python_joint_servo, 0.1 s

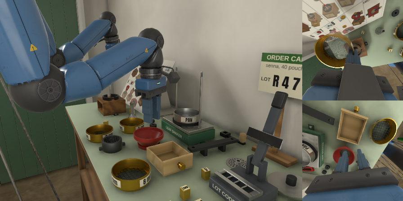R joints -20 5 105 0 -110 -96, 438 -86 135, 0 0 -100, -90 -44 0, 30. L joints 22 15 111 -3 -112 -59, 504 398 239, 21 13 -97, -56 -80 -22, 4. Torso joints 796. Base. Camera 147 -641 361, 45 85 -27, 88 -47 -2
right.servo_j([-0.348, 0.089, 1.841, -0.002, -1.926, -1.683])
right.gripper.move(0.030)
left.servo_j([0.386, 0.262, 1.939, -0.044, -1.959, -1.029])
left.gripper.move(0.004)
torso.move(0.796)
base.move(0.000, 0.000, 0.000)

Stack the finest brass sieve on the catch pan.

left.servo_j([0.271, 0.295, 1.929, -0.056, -1.959, -1.007])
left.gripper.move(0.000)
